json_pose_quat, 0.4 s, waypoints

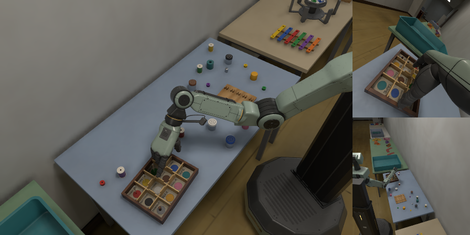R 739 -168 101, 4 3 -100, 85 52 5, 81, tips 20 -12 148, 19 123 149, 8 53 89, -13 49 80. Base. Camera 916 355 1025, -25 -59 -77, -90 43 -4
{"arm": {"position": [0.739, -0.168, 0.101], "rotation": [0.009, 0.490, 0.871, 0.023], "gripper": 0.081, "thumb": [0.020, -0.012, 0.148], "index": [0.019, 0.123, 0.149], "middle": [0.008, 0.053, 0.089], "ring": [-0.013, 0.049, 0.080]}, "base": [0.000, 0.000, 0.000]}

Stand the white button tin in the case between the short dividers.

{"arm": {"position": [0.695, -0.189, 0.105], "rotation": [0.006, 0.551, 0.834, 0.020], "gripper": 0.062, "thumb": [0.020, 0.002, 0.149], "index": [0.020, 0.110, 0.150]}}
